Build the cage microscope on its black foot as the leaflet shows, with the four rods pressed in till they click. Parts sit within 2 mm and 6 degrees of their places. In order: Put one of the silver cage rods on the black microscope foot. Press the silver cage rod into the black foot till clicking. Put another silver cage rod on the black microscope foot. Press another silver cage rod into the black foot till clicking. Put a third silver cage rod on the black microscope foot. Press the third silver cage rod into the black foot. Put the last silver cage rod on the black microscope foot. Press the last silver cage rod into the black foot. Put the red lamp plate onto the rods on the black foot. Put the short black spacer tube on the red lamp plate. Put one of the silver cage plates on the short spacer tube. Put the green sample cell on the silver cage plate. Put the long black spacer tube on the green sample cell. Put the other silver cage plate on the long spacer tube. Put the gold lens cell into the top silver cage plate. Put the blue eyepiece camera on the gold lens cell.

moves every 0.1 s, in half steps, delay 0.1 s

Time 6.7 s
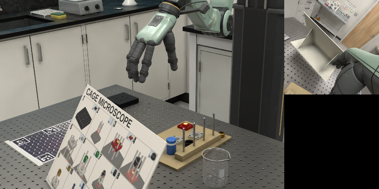C521 R507593547500600500427500432115t519487648i527625649m505626650r484626645e563577636

hold
Rm500498500
Ri497500500m500477498r500488501
Ri495500500m501448482r500451492
Ri493500499m502435455r502430465
Rm502453450r503440438
Rm502480464r504472445
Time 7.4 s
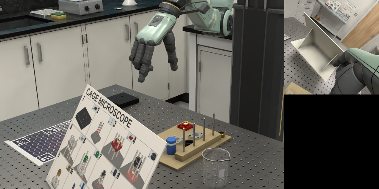C521 R507593547500600500427500432086t519487648i521622649m506563619r484563624e563577636

hold
Rm500498492r500500491
Ri500501500m500500494r500500497
R492496497t500503501i500497500m500500496
R477488491500500497500t500507501i500494500
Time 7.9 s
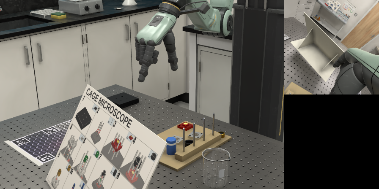C521 R507593546500600500427500432080t520487648i520620650m508553590r487549580e563577636

R454478481499500493500t500510501i500491500
R431468472499502490500t500511500i500490500
R418460468497502489500t500510500i500490500
R414456466497502489500t500510500i500489500
R414456466497502489500t500511500i500489500
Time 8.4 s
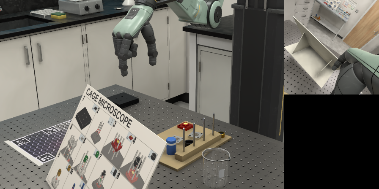C521 R491585540508600499426506432058t520502649i520606650m508553590r487549580e552567628

R414456466497502489500t500511500i500489500
R420458469496502490500t500511500i500489500
R427462471494502491500t500510500i500489500
R432466474496504493500t500510500i500489500
R444470477497504494500t500510500i500489500
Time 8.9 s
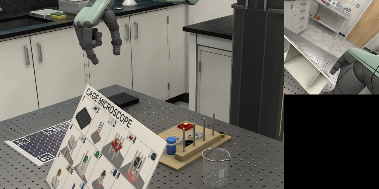C521 R469574531519598497426513434033t520518649i520588650m508553590r487549580e533544618

R455474480497502494500t500510500i501489500
R456478481499502496500t500510500i501494500
R461480485497502497500t500510500i501494500
R468484487497502497500i500498500
R480492491t500508498i501488497m500500498r500500499
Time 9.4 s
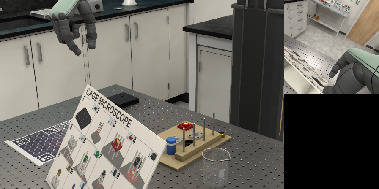C521 R457567526525597496426517435012t520533649i521576650m508553590r487549580e522521613

Rt500501500i500498500m500500499r499500500
Rt500502500m500500501
Rt500505499i500497499m500499500r500500499
Rt500499500i500501500m500500501r501500500
R510508504499496501500t500499500
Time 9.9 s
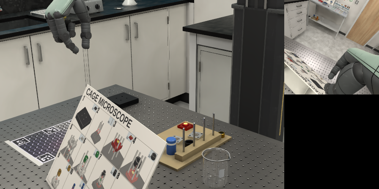C521 R456567525525597495426516435002t520540648i522570649m508552589r486549579e520515612

R524516510500494503500t501506499i501495499m500500498r500500499
R538526516500492503500t501515496i502486496m500499496r500500496
R548528518500488503500t501516495i502485495
R553534520501486504500t499494502i498508502m500500502r500500502
R561538525501486504500i498511503m500500503
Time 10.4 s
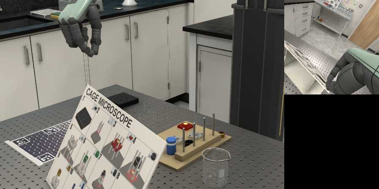C521 R466573529522598497431513429000t520547646i523563648m508552587r487548576e528537617

R570546529501484504500
R579550532500480506500t500497501m500501501
R583552534500480506500
R584554535501480504500
R584556535500480503500
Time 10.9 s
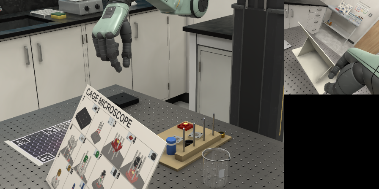C521 R485585537516599499442509419004t520539649i521573650m508553590r487549579e539557624

R584556535499480504500
R583554534500478506500
R583554534500478506500
R584554535499480504500
R583554536499480504500
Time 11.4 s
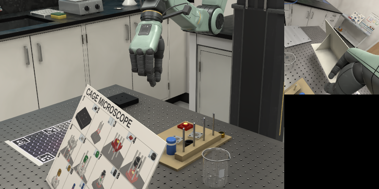C521 R507600547510600500458504409005t520539649i521573650m508553590r487549579e555575638

R582554535497480506500
R582552535497482506500
R583552536499482504500
R582554535497480503500
R582554535496480504500
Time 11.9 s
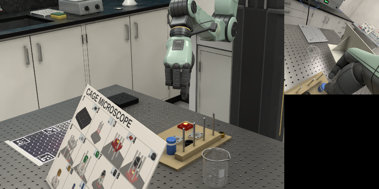C521 R530615557504600499476500403005t520539649i521573650m508553590r487549579e572587655

R579550535496482504500
R576548532496482504500
R562540526497486503500
R544528519499490501500
R524516510
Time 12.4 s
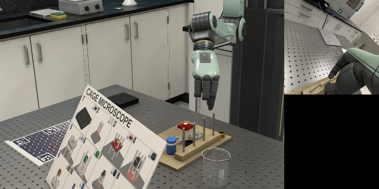C521 R550627566500600496491496400005t520539649i521573650m508553590r487549580e584592672

R507506504500498500500
hold
R500500500
hold
R500506500
R500516500
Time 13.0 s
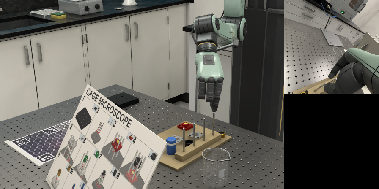C521 R551628567499600495493495400005t520539649i521573650m508553590r487549580e586592675

R500526500
R500536500
R500532500499500499500
R500518500
R500506500
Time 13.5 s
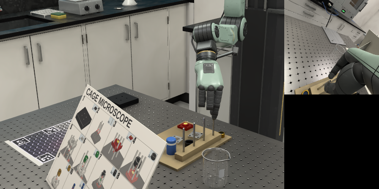C521 R552636567500600495493495400005t520539649i521573650m508553590r487549580e586592676

hold
hold
hold
Rt500505500i501496500
Rt500506500i501495500
Rt500506500i501495500
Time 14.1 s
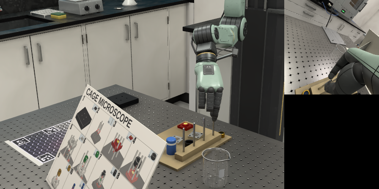C521 R552636567500600495493495400002t520541649i521571650m508553590r487549580e587592676

Rt500505500i500495500
Rt500505500i500495500
Rt500502499i500498499
Rt500505498i501495498m500500498r500500499
Rt501508497i502492497m500499496r500500496
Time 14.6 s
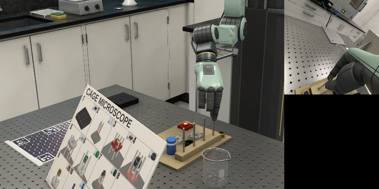C521 R552636567500600495493495400000t519545649i522567651m508553590r487549579e587592676

R500496500i501493497
R499486501i501492498m500500496r500500496
R499476501m500500496r500500497
R497468503m500500496r500500497
R483468520m500500496r500500497
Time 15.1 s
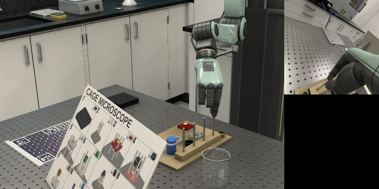C521 R551633567500600495493495400000t519546649i522567651m508552583r487549574e586592676

R460476545i501493497m500500496r500501497
R443486564
R435492574m500500497r500501497
R433496577
R431498576m500501498r500501498
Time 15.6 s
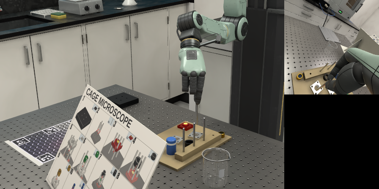C521 R538628582500600494493494400000t519546649i522566650m508552578r487550570e588592680

R433498574
R433500577m500501498r499502499
R431500578
R431500576
R431500576
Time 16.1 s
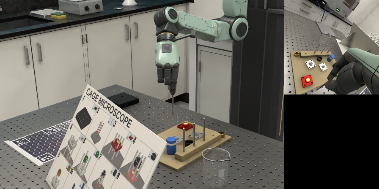C521 R517627605500600494493494400000t519546649i522566650m508554576r486552568e586592681

R431502576
R431502576
R431502578
R431502578
R430502577
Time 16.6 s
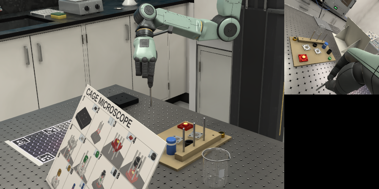C521 R500627624500600494493494400000t519546649i522566650m508554576r486552568e579592680

R431502576
R431502576
R430502577
R430502577
R433502574
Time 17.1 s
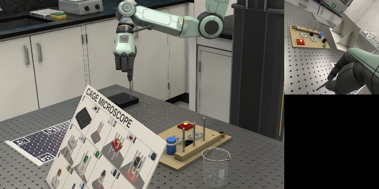C521 R481628646500600494493494400000t519546649i522566650m508554576r486552568e564589682

R437502570
R450500557
R466500539
R481500521
hold
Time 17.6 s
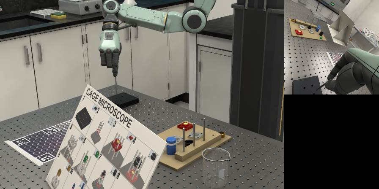C521 R467629661501600494493495400000t519546649i522566650m508554576r486552568e548583687

hold
hold
R500500500
R500502503
R501508504501500501500
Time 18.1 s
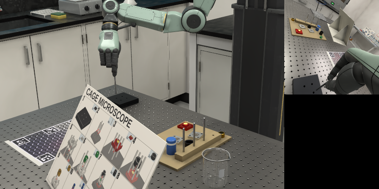C521 R467629661500600495493495400000t519546649i522566650m508554576r486552568e548584687

R501512504
R501512501
R500512500
R500514500
R500516500
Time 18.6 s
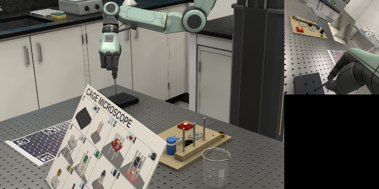C521 R467632662500600496493496400000t519546649i522566650m508554576r486552568e549584687

R500516500
R500512500
hold
hold
hold
R501508499t501504499i501497499
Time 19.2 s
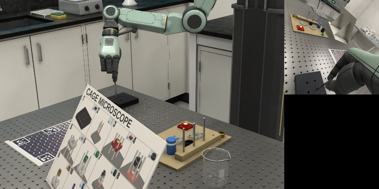C521 R467635662500600496493496400000t519546649i522566650m508554576r486552568e549584687

R501516499t500501500i500499500
R500512500t500499500i500501500
Rt500499500
Rt500499500i500501500
R500498500t500499500i500501500
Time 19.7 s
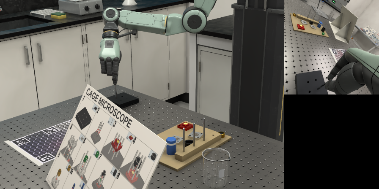C521 R467637662500600496493496400000t519544649i522568650m508554576r486552568e549584687

R500488500t500496500i499504500
R501478499
R500472494506500500500i499502500m500500502r500498504
R500472486513500499500i500501500m500499509r500499506
R499486476518500499500m500500507r500499506
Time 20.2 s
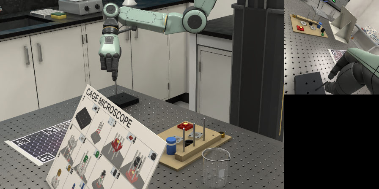C521 R467632661499600499493499400003t519541649i521572650m508553577r486551570e549584687

R499502467520500497500m500500504r501499506
R500510477513500499500m500498505r501499505
R499514493506500500500m500498505r501498505
R500514500r500499503
R501520501m500501502
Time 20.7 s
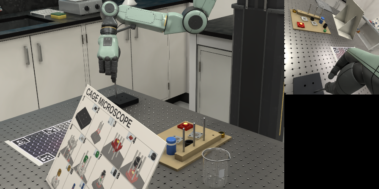C521 R466632657500599511493511401001t519541649i521572650m508551587r487549579e548584683

R501524501m500501502
R500524500t501498500
R500526500
hold
R501524501
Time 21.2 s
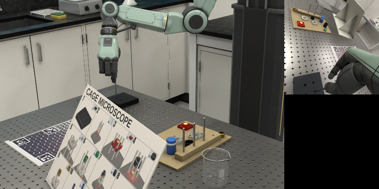C521 R466633657500599512493512401002t520541648i521572650m508552589r487549579e548583682

hold
R501522501t500497501i500501500
R501510501t499496501
R504496499t499496502
R514482483
R529474464496500501500t500499501
R549478441496500501500t500502499
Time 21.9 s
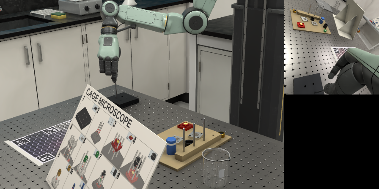C521 R467631655501599511493511401006t519537649i521573650m508552589r487549579e549584682

R560488424496500499500
R562494417496500499500
R562498417494500500500
R563498419
R563498419494500500500
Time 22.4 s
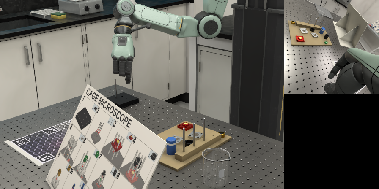C521 R483628635500600508493508401004t519539649i521573650m508552589r487549579e562588678

R563500419494500500500
R563502419494500500500
R562502417494500500500
R562500417494500500500
R562500417494500500500
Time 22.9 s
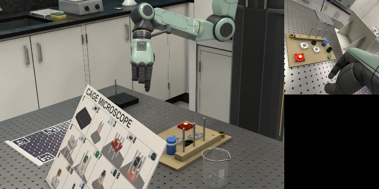C521 R501628612500600504493504400004t519539649i521573650m508552589r487549579e574591676

R563502419494500500500
R563504419494500500500
R562502417494500500500
R562502417494500500500
R562502417493500499500
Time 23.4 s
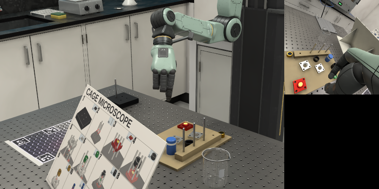C521 R519628589499600501492501400004t519539649i521573650m508552589r487549579e579591674

R562502417
R562502417494500500500
R559502420
R553504429494500500500
R539502445
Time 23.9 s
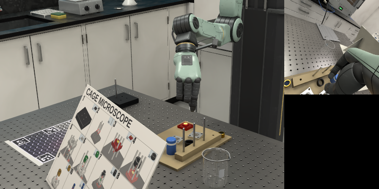C521 R536629567499600498492498400004t519539649i521573650m508552589r487549579e580591668

R524500465
R512500483497500500500
hold
hold
hold
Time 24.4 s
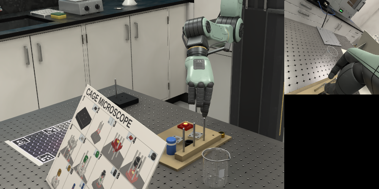C521 R543629558499600496492496400004t519539649i521573650m508552589r487549579e580590665

hold
R501510501
R503522503
R503530503
R501532501
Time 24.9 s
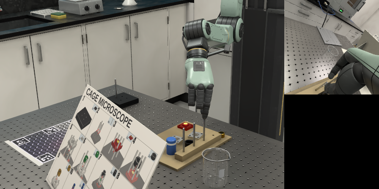C521 R543631558499600496492496400004t519539649i521573650m508552589r487549579e581591666

R501524501
R501510501
R500502500
hold
R500500500
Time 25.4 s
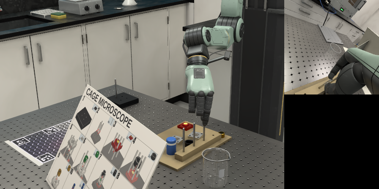C521 R543636559499600495492495400004t519539649i521573650m508552589r487549579e581591667

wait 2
R499500499
R497500497
R497500497
R497500497
R499500499499498499500
hold
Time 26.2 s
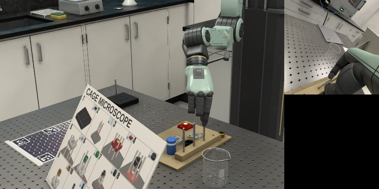C521 R543637558499600495493495400004t519539649i521573650m508552589r487549579e581591666

R500500500500500500500
hold
Rt500501500i500499500
Rt500505500i500495500
hold
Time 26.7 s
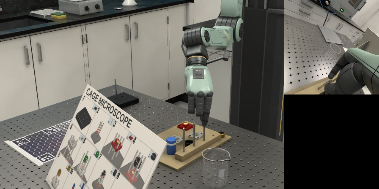C521 R543637558500600495493495400004t519539649i521572650m508552589r487549579e581591666

Rt500504500i500495500
Rt500504500i501495500
Rt500504500i501495500
Rt500501500i500497500
Rt501504498i501495498m500500499r500500499
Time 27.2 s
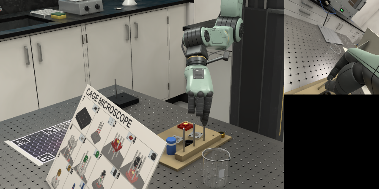C521 R543636558500600495493495400000t519544649i522566651m508552589r487549579e581591666

Rt501507497i501492496m500500496r500500496
Rt501508497i501493497
R500498500t501509498i501493498m500500496r500500496
R500490500t501508498m500500496r500500497
R500480503m500500496r500500497
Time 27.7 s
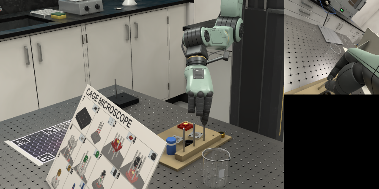C521 R543636558500600495493495400000t520545648i522566650m508552585r487549575e581591666

R499472504m500500496r500501497
R493468513
R475472538m500500496r500501497
R458482563
R447490580m500501497r500501497
